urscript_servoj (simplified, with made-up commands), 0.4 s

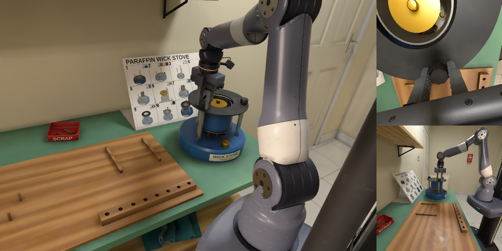R joints 30 27 85 0 68 65, 442 -217 216, 0 0 -100, -100 7 0, 28. Torso joints 497. Base. Camera -44 524 650, 51 -69 -51, -77 -64 10
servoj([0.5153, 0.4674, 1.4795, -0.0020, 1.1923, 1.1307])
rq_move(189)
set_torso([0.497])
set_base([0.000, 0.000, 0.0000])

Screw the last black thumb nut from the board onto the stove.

servoj([0.5145, 0.4679, 1.4832, -0.0027, 1.1842, 1.9586])
rq_move(208)
